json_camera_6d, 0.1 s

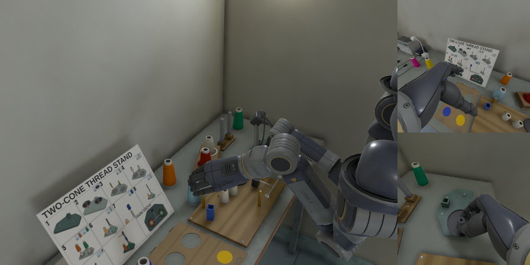R 284 62 1387, -35 58 73, 69 -37 62, 7, tips 16 30 124, 16 60 125, 6 45 63, -10 43 56, -22 42 51. L 40 118 897, -13 37 92, 98 -8 17, 96, tips 15 12 123, 21 -106 124, 4 -106 125, -13 -107 122, -28 -104 102. Base. Camera 865, -2 -85 -53
{"right": {"position": [0.284, 0.062, 1.387], "rotation": [-0.633, -0.725, 0.271, 0.690, -0.370, 0.622], "gripper": 0.007, "thumb": [0.016, 0.030, 0.124], "index": [0.016, 0.060, 0.125], "middle": [0.006, 0.045, 0.063], "ring": [-0.010, 0.043, 0.056], "little": [-0.022, 0.042, 0.051]}, "left": {"position": [0.040, 0.118, 0.897], "rotation": [-0.136, -0.924, 0.357, 0.982, -0.078, 0.172], "gripper": 0.096, "thumb": [0.015, 0.012, 0.123], "index": [0.021, -0.106, 0.124], "middle": [0.004, -0.106, 0.125], "ring": [-0.013, -0.107, 0.122], "little": [-0.028, -0.104, 0.102]}, "base": [0.000, 0.000, 0.000]}

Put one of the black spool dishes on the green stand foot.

{"right": {"position": [0.294, 0.065, 1.410], "rotation": [-0.605, -0.740, 0.294, 0.723, -0.356, 0.592], "gripper": 0.000, "thumb": [0.018, 0.047, 0.119], "index": [0.019, 0.044, 0.119], "middle": [0.006, 0.045, 0.063], "ring": [-0.010, 0.042, 0.056], "little": [-0.021, 0.042, 0.051]}, "left": {"position": [0.040, 0.118, 0.897], "rotation": [-0.136, -0.925, 0.356, 0.982, -0.078, 0.172], "gripper": 0.096, "thumb": [0.015, 0.012, 0.123], "index": [0.021, -0.106, 0.124], "middle": [0.004, -0.106, 0.125], "ring": [-0.013, -0.107, 0.122], "little": [-0.028, -0.104, 0.102]}, "base": [0.000, 0.000, 0.000]}
